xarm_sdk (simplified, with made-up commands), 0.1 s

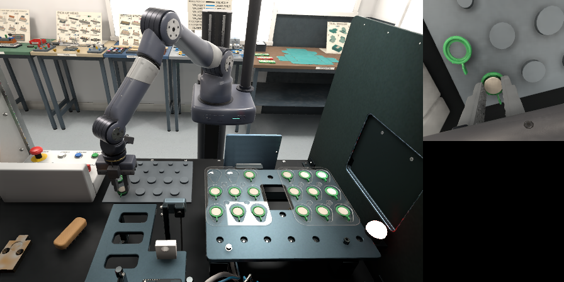R 515 -324 34, 0 0 -100, -1 100 0, 24. Base. Camera 1140 -66 646, -83 4 -56, 3 100 4
arm.set_servo_cartesian([515.5, -323.9, 34.3, 179.9, 0.1, -179.6])
arm.set_gripper_position(186)
base.move(0.0, 0.0, 0.0)

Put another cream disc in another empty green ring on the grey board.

arm.set_servo_cartesian([515.4, -323.9, 34.3, 179.8, 0.1, -179.6])
arm.set_gripper_position(232)
